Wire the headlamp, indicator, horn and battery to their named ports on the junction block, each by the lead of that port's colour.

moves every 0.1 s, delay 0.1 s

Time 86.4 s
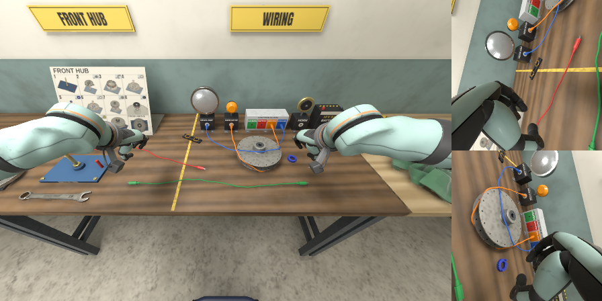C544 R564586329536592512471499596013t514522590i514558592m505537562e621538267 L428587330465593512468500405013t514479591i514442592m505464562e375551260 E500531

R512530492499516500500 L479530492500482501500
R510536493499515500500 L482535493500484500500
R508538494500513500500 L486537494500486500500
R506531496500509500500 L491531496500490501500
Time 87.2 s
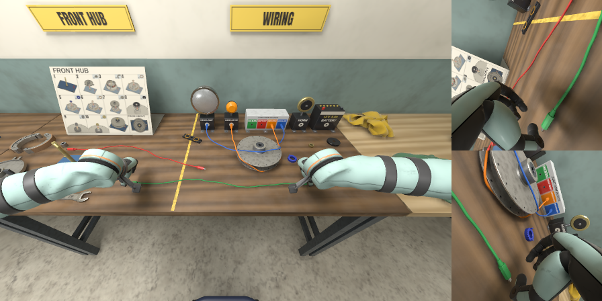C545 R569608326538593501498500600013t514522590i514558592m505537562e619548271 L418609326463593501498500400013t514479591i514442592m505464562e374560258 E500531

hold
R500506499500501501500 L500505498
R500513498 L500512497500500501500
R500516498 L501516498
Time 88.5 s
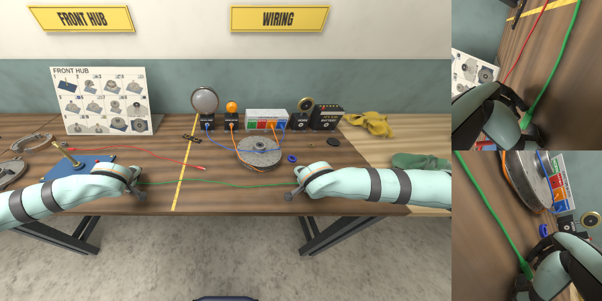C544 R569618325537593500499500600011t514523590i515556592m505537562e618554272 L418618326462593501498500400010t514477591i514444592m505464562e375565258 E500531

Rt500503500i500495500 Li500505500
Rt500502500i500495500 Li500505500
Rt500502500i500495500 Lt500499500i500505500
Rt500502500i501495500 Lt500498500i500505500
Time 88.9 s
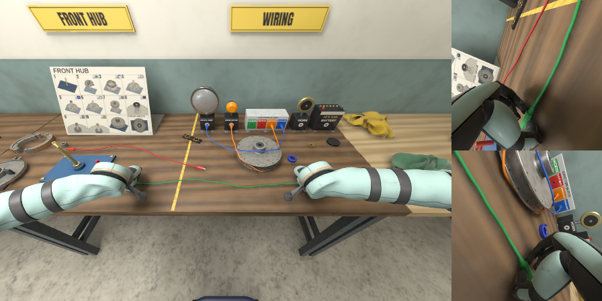C544 R569618325537593500499500600005t515526590i515551592m505537562e618554272 L418618326462593501498500400005t514474591i515449592m505464562e375565258 E500531

Rt500502500i501495500 Lt500498500i500505500
Rt500499500i500499500 Lt500501500i500501500
Rt500502498i500498498m500500499 Lt500500498i500502498
Rt501505497i501496497m500500497 Lt501497497i501504497m500500498
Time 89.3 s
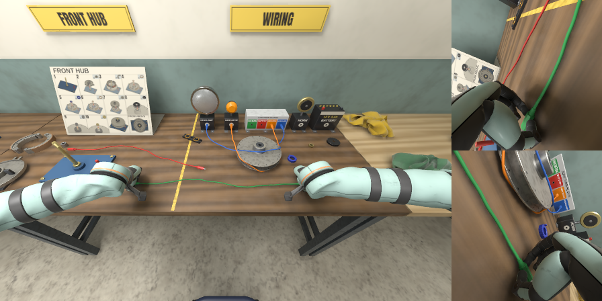C544 R569618325537593500499500600004t515526591i515548592m505537562e618554272 L418618326462593501498500400004t514473591i515451592m505464562e375565258 E500531

Lt501494497i501505497m500500497
Rt501504499i501496499m500500497 Lt501496498i501504498
Rt500502500i500498500m500500497 Lt500497500i500502500m500500497
Lt500498500
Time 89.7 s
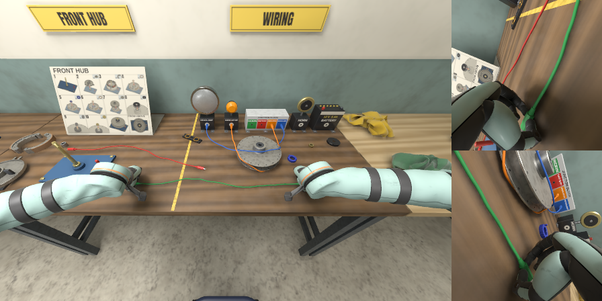C545 R569618325537593500499500600002t515527590i516548591m505537559e618554272 L418618326462593501498500400002t515473589i516452591m505464559e375565258 E500531

Rm500500498 Lm500500497
Ri500497499
Lm500499499
hold
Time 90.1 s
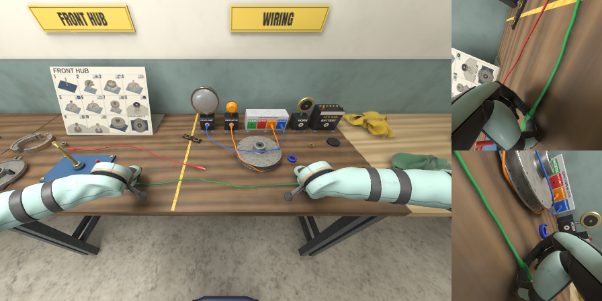C544 R569618325537593500499500600003t515527590i515547592m506537556e618554272 L418618326462593501498500400002t515473590i515452591m505464556e375565258 E500531

hold
R501500499
Re498498502
hold
Rt501504499i501497499m500500499
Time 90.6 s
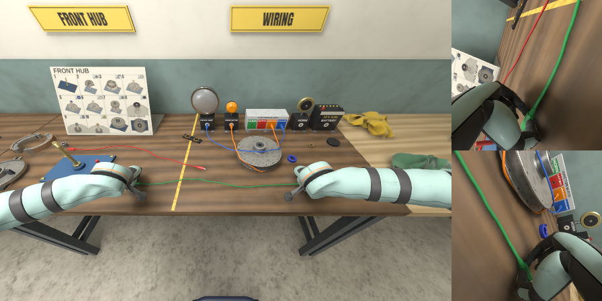C544 R569618325537593500499500600003t515527590i515547592m506537556e618553272 L418618326462593501498500400003t515473590i515452592m505463556e375565258 E500531

Ri501496498m500500498
R501496499t501507497i501493496 L501495499t501496498i501504498
R500490498t501512495i502489494 L502489499t501494498i501506497m500500498
R499480499500498500500m500501499 L504479499499502500500i501507497
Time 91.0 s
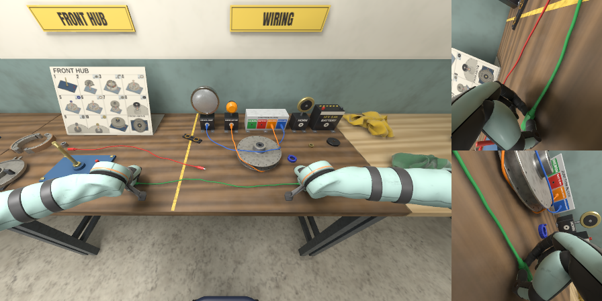C545 R569616325537593500499500600002t515527590i515547591m506537555e618552272 L419616326462593501498500400002t515473590i516452591m505463556e375564258 E500531

R498469499500496500500t500507497i501493496m500501498 L506469499499504499500t500494498m500500498
R497460499500495501500t500505497i501494496 L509460499500505499500m500499498
R496454498499494501500 L513454499500506499500
R496452499499492501500i501494497 L515452499499508499500t501493497
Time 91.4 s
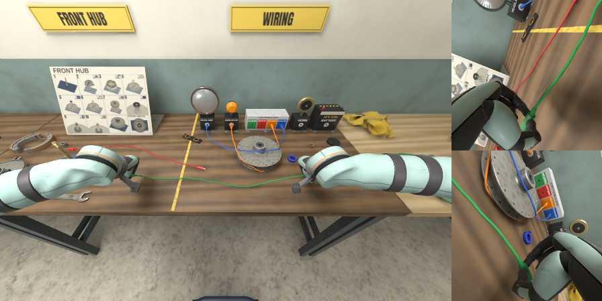C544 R568600325536593503491501600003t515527590i515547592m506538553e620543269 L423600326463593503491499400003t514473590i515453592m505462553e375556259 E500531

R495452499499490501500t501507497i501494497 L518452499499509499500
R494453499499489501500t501506498i501495497 L520453499499511499500t501491496i502508495
R494455500499488502500 L523455499499512498500t501493497i501507496
R493457500499487502500 L527457499499513498500t501491496i502508495
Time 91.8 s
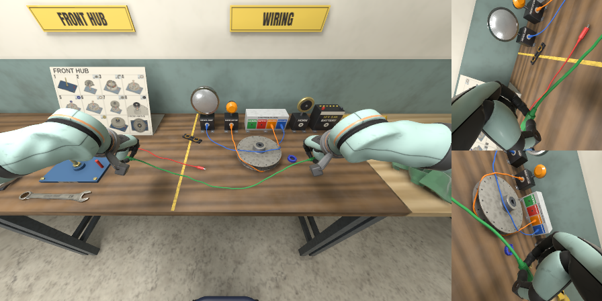C544 R565578325533594508472502596003t515527590i515547592m506538553e622534263 L433577326467594508472498404003t515472590i515453592m505462553e377548263 E500531

R491459499499485502500 L530460499499515498500t501493497i501507496
R491463499499484502500 L533463499499517497500t501494497i501506496
R490468499499483502500 L535467498499517497500t501492497i501507496
R489473499499483502500 L536473498499517498500t501493497i501507496
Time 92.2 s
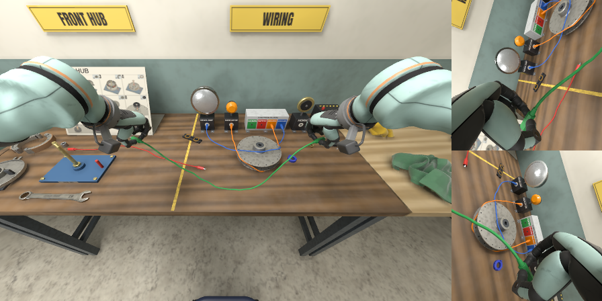C544 R560564325528595513452502588003t515527590i515547592m506538553e622530261 L447564326472595513451498413002t515472590i516453592m505462553e383543271 E500531

R489477499499483503500 L536477499499517498500t501492496i502508495
R489481499499483503500 L537481499499517497500t501493497i501507496
R489484499500483502500 L538484499499517497500t500494497i500506496
R489487499499483502500e497499504 L538487499499517497500e527506524
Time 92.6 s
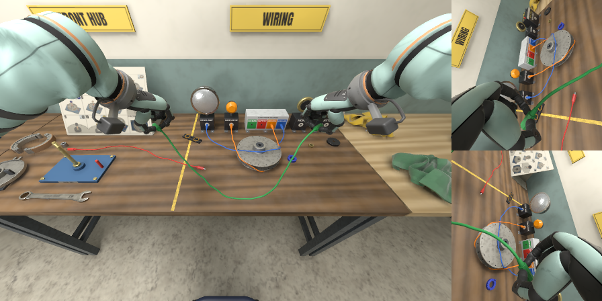C544 R555556326521596518431501572003t515527590i515547592m506538553e622529261 L463556326479596518430498429002t515472590i517453592m505462553e392542281 E500531

R489489499499483502500 L538489499499517497500t501493497i500508496
R490492499499485502500 L533492499499514498500t501494498i501506497
R492495499499488502500 L526495498500511498500t501493497i501507496
R495497499500493501500 L516497498500507498500t501494498
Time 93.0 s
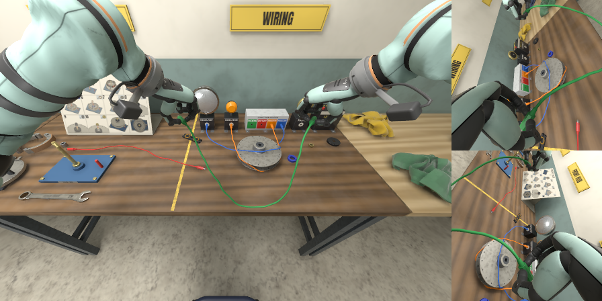C545 R551553326513597520416500554003t515527590i515547592m506538553e621529262 L478552326486597520416499446002t515472590i515453592m505462553e402543289 E500531

L506498499500503499500
Li501506497
R499498499
hold
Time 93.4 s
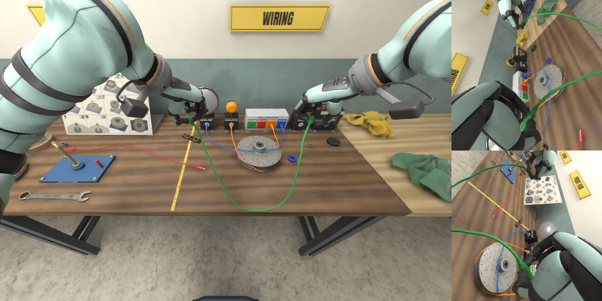C545 R550552326513597521415500553003t515527590i515547592m506538553e621530263 L480552326487597521415500448002t515472590i515453592m505462553e403544290 E500531

hold
hold
L499499499
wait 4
B504494500
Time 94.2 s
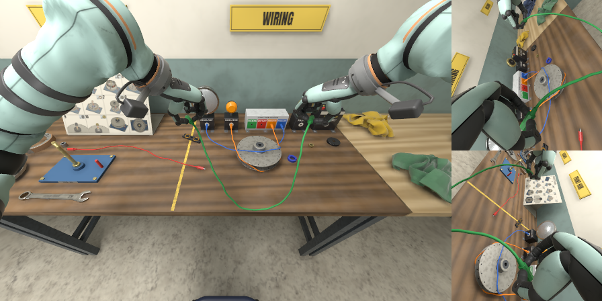C545 R550552326513597521415500553003t515527590i515547592m506538553e621530263 L480552326487597521415500448002t515472591i515453592m505462553e403544289 E500531

B511484500
B518473500
B524463500
B529455499
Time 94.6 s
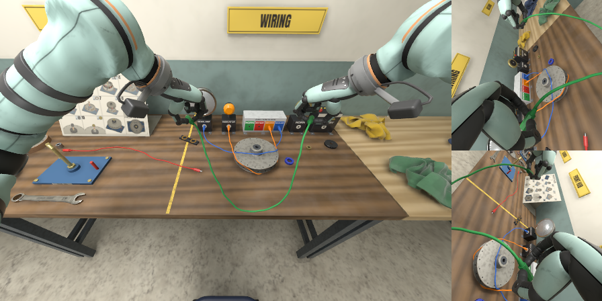C544 R551552326513597521415500553003t515527590i515547592m506538553e625530266 L481552327488597521415501448002t515472591i515453592m505462553e408545293 E500531

B532451499
B533450500
B532450500
B529454500
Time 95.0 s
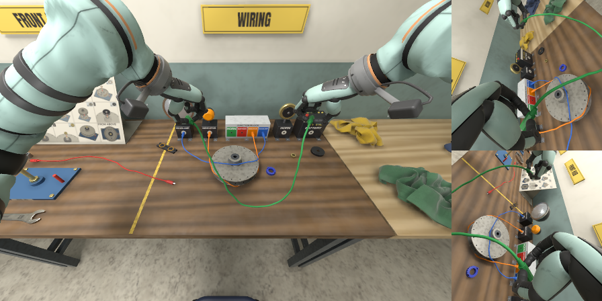C545 R550552326512597521415500553003t515527590i515547592m506538553e623530264 L480552326487597520415500448002t515472591i515453592m505462553e405544291 E500531

B525461500
L497498497 B520469499
B514479499
B507491500
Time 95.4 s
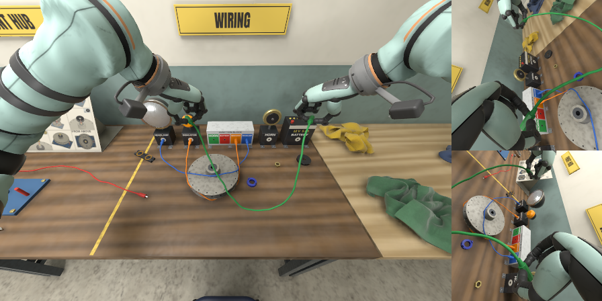C545 R550552325512597521415499553003t515527590i515547592m506538553e620529263 L479552325487597520415500448002t515472591i515453592m505462553e402544289 E500531

hold
hold
hold
hold
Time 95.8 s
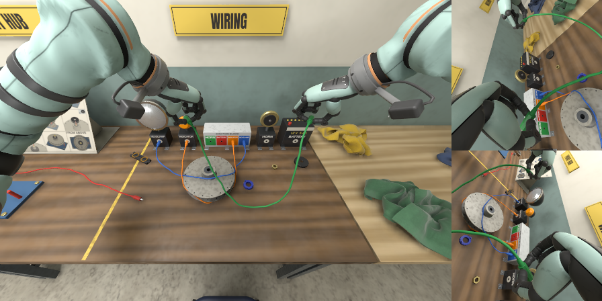C544 R550552325513597521415500553003t515527590i515547592m506538553e622530263 L480552326488597521415500448002t515472591i515453592m505462553e404544290 E500531

hold
hold
hold
hold
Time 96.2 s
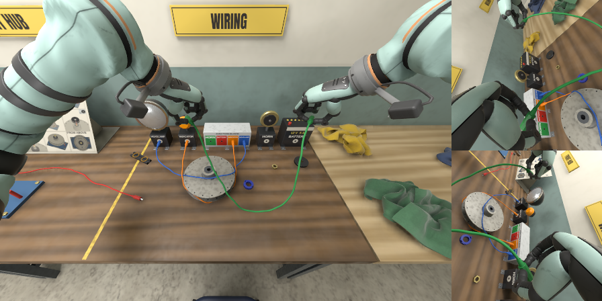C545 R550552326512597521415500553003t515527590i515547592m506538553e620530263 L480552326487597520415500448002t515472591i515453592m505462553e403544289 E500531

hold
hold
hold
hold
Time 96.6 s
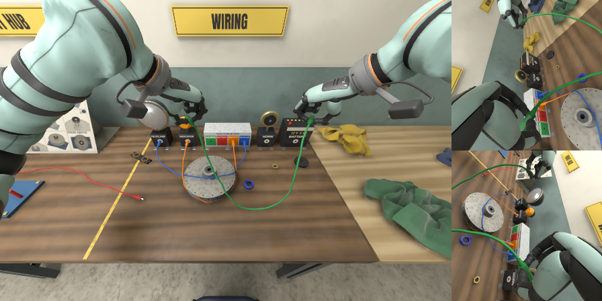C545 R550552326513597521415500553003t515527590i515547592m506538553e621530263 L480552326487597521415500448002t515472591i515453592m505462553e403544289 E500531

hold
hold
hold
hold
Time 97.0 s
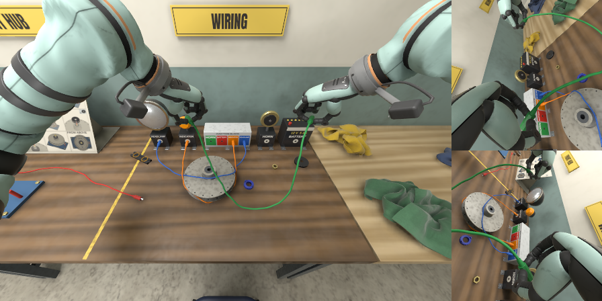C545 R550552326513597521415500553003t515527590i515547592m506538553e621530263 L480552326487597521415500448002t515472591i515453592m505462553e403544289 E500531

Li501507496
hold
hold
hold
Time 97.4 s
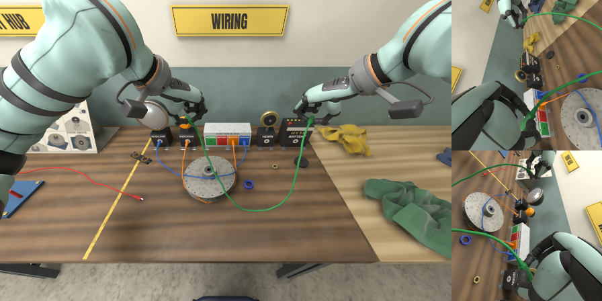C545 R550552326513597521415500553003t515527590i515547592m506538553e621530263 L480552326487597521415500448002t515472591i515453592m505462553e403544289 E500531

hold
hold
hold
hold
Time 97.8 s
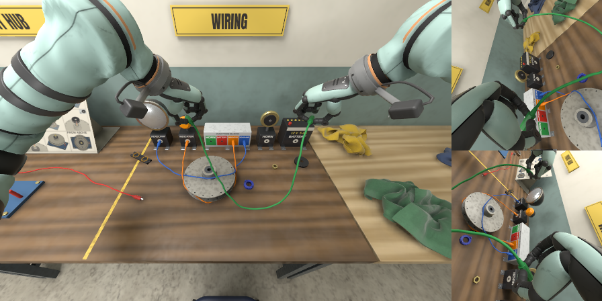C545 R550552326513597521415500553003t515527590i515547592m506538553e621530263 L480552326487597521415500448002t515472591i515453592m505462553e403544289 E500531

R498504507500496500500 L501504508500504500500
R497511517501492500500 L502511517499508500500
R496519528501488500500t500506497i501494496 L503518528499512499500i502507495
R495525535501484499500t500508497i501493496 L504524535499516499500t501492497i502509495
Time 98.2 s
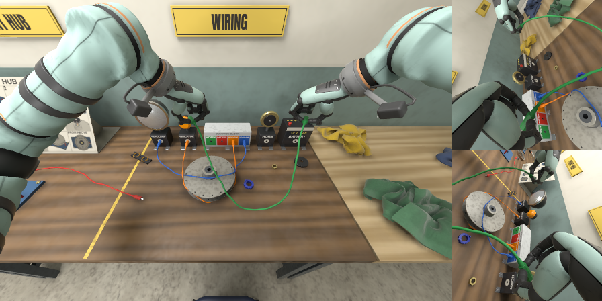C544 R549557334510597523410499543003t515527590i515547592m506538553e618534269 L481557334490597521409500458002t515472591i515453592m505462553e406551292 E500531

R495529537502483499500t501509496i502491495 L504529537499518500500t501491496i502510494
R495532536502483500500t501511495i502490494 L504532537499517500500t501489495i502511493
R495535534502483500500t501512494i502489493 L504535534500516499500t501488494i501512492
R495538531502485499500t501513494i501488492 L504537531500515499500t502486493i502513491
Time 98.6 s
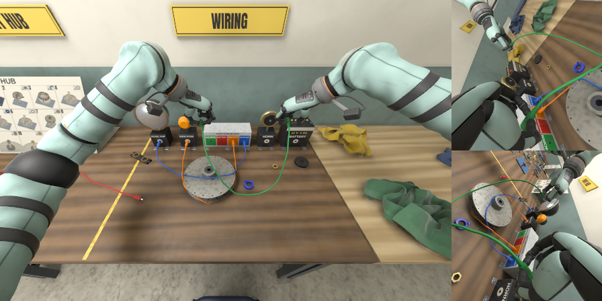C545 R547572350504596526402499517001t514528590i518547592m506538553e610546279 L483572350496598520401500483002t515472591i515453592m505462553e416562294 E500531

R495542526502488499500t502512494 L503542526500512500500
R496545521502491500500t503513494i501486492 L502545521500509500500
R497547516502493500500 L502547517500507500500
R497547513501494499500 L502546513501506500500
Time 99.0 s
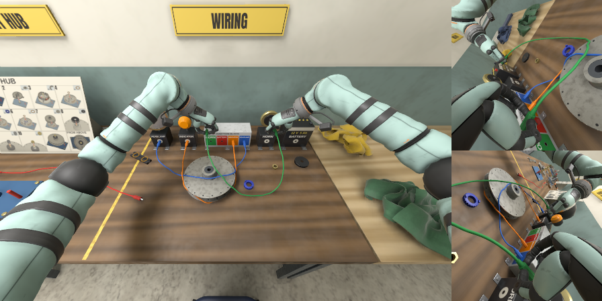C545 R545593360500596528400499502001t515528590i516547592m506538553e602559286 L485593360500598519400500499002t515472591i515453592m505462553e425571295 E500531

R498542510501496499500 L501541510501504500500
R499534507 L500533508
R499523504e490510504 L500523504
R499512501t501510495i502490493 L500512501
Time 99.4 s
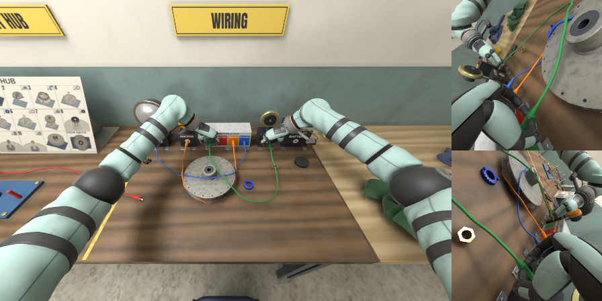C545 R545609364499596528400500498001t515528590i515546592m506538553e597567288 L485608364501598519400500503002t516472591i515453592m505462553e430576295 E500531

R500503500501500500500t501506497i502494496 L499504499t500491496i502510494m500500499
R500500499i501494496 Lt499494498i501506496
hold
Ri500493496
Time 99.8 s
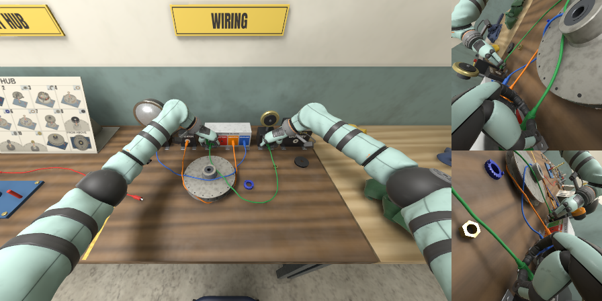C545 R545610365499596529400500498002t515528590i516547592m506538553e596567288 L485610365500598519400500503002t515472591i515453592m505462552e431577295 E500531

hold
hold
R499497498
L500497498
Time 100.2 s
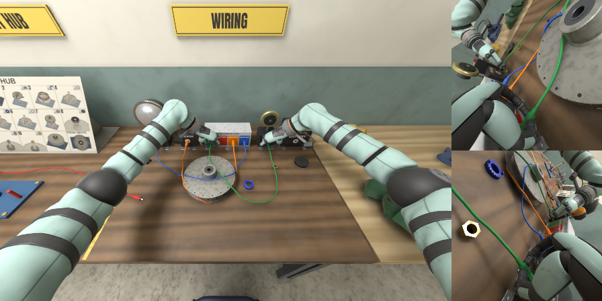C545 R545610365499596529400500498002t515528590i516547592m506538553e597567288 L485610365500598519400500502002t514472591i515453592m505462552e431577295 E500531

hold
hold
hold
R499498501496502500500 L500498500
R499498503493503500500 L500498502501500499500
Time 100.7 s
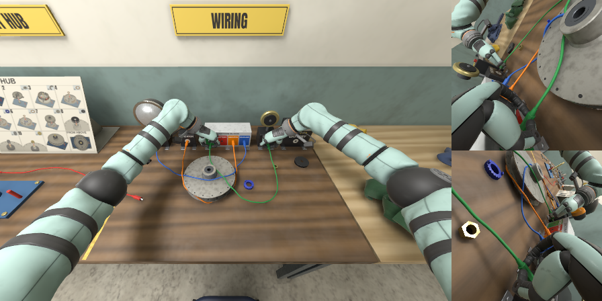C545 R545610365499596527400500499002t515528590i516547592m506538553e595567289 L485610365500598519400500502002t514472591i515453592m505462552e431577295 E500531

R499498503 L499499503
R499498503499501499500 L499499502
R499497503 L500498502
R500498502500500500500 L500497502
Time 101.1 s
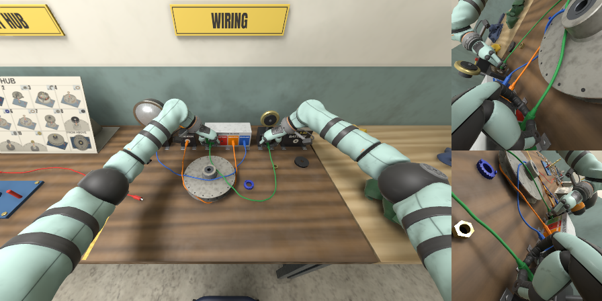C545 R544610367500597523400500501002t515528590i516547592m506538553e592566291 L485610367501598520400501503002t514472591i515453592m505462552e433576295 E500531

R500498502 L500498502
R500498502 L499498502
L499498501
Rt501508497i501492495
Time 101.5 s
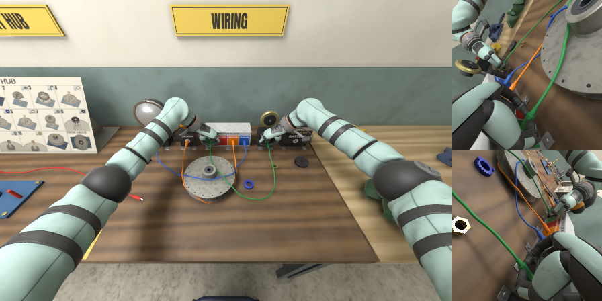C545 R545610368500597522400500501002t516528590i516547592m506538553e590566292 L485610368501598520400501503002t514472591i515453592m505462552e434575296 E500531

Rt501509496i502491494 Lt501493496i502508495
Rt501511495i502489493 Lt501491496i502509495
R499499500t502515493i502486490 L499499500t502487494i503512492m500500501
R499498501502500500500t502522486i500481484m500500501 L499499500503500500500t501484492i502515490
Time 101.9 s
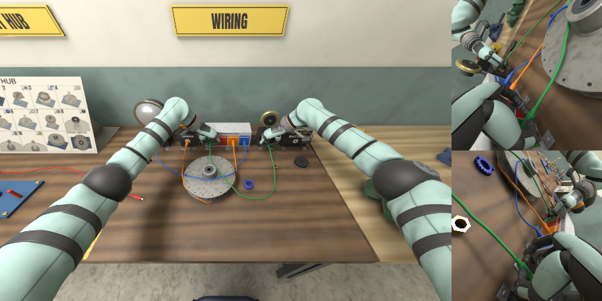C545 R545610368500597523400500501002t516528590i517546591m506538553e590566292 L485610369501598520400501503002t515472591i516453591m505462552e434574296 E500531

R501498503504500500500t504527480i505476477 L498499502506500500500t502480488i504518486
R502498504505500500500t504529477i507474474 L497500504508500500500t502478485i505520483
R503498505507500500500m500500499 L497500505509500500500t503475483i506523480
R503498507507501500500i507474473 L496500506508500500500t503473480i506524477
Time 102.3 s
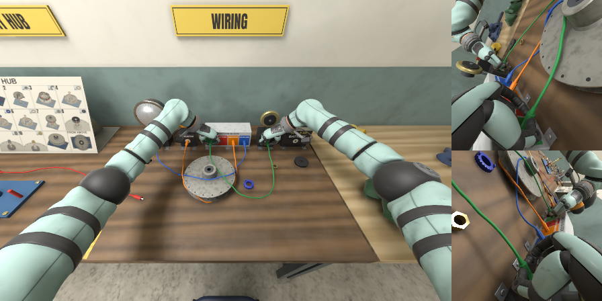C544 R545610370500595530400500500000t517530589i516548592m506538553e592567291 L485610371501595531400500503002t516471591i516453592m505462553e432578295 E500531

R503498507507501500500t503526479 L496499506506500500500t504471477i507526474
R502497506506501500500 L496499505504499500500t504472477i507526473
Rt502525481i508472472 L497498505503499500500
R501496503t501526479i507472473 L498498504t503473477
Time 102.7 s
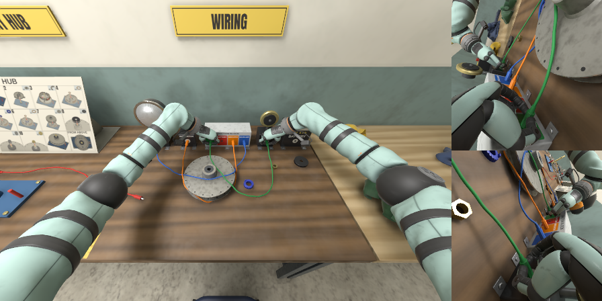C544 R545611372500593537400500501000t518532589i516549592m506538552e593568291 L485610372501593537400500503000t517469590i516451592m505462553e430579295 E500531

R501496502 L498497502
L498497501
hold
R500496502
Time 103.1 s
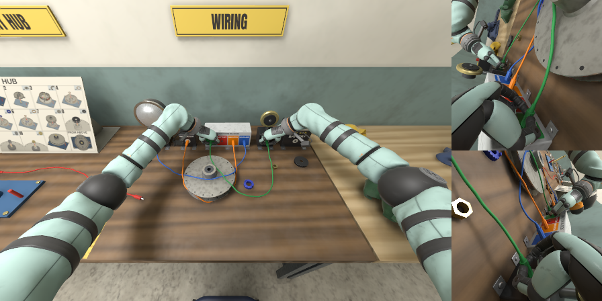C544 R545611371500593537400500501000t518532589i516549592m506538552e594568290 L485610372501593537400500503000t517469590i516451592m505462553e430580294 E500531

hold
R500496501
R500496499501500500500 L499497499
R500496496t501521485i505476481 L499498496t502479484i505523481
R500496497t501508496i502490495 Lt501492495i502510495
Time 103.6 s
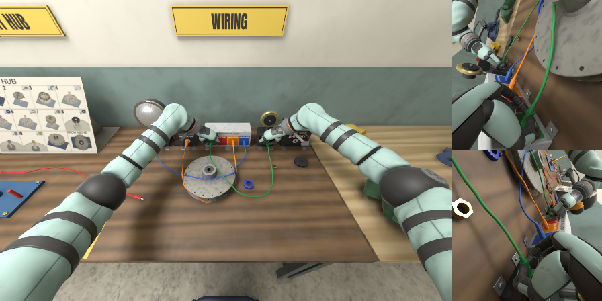C545 R545611371500593537400500501000t517532589i516549592m506538552e595568288 L485610371501593537400500503000t516469590i516451592m505462553e429580293 E500531

Rt501500500i500500501 L498497498t501500500i501500500
Rt501499500i500501500 Lt501501500i500499500
Rt500498499i499501499 L499498498t500502500i499498500
R500497499i499501498 L499497498t500502499i499498499
